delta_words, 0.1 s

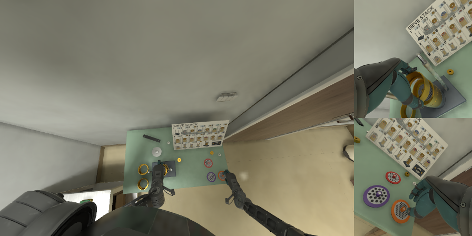R 370 1002 -91, 5 99 9, -9 -9 99, 24, tips 15 27 124, 24 66 126, 6 66 125, -10 40 66. L -107 867 -42, -7 100 0, 9 0 -100, 75, tips 15 -2 125, 24 -92 126, 7 -92 125, -10 -43 56. Base. Head 14 69. Camera 1847, 0 93 36, 100 0 0

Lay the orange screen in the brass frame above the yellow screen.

R left 1 down 3 near 1 tipaway 0 open 1t500500500i500500500m500500500r500500500 L down 4 tipaway 0 close 15t501482500i500509500m500509500r500500500 B500500500
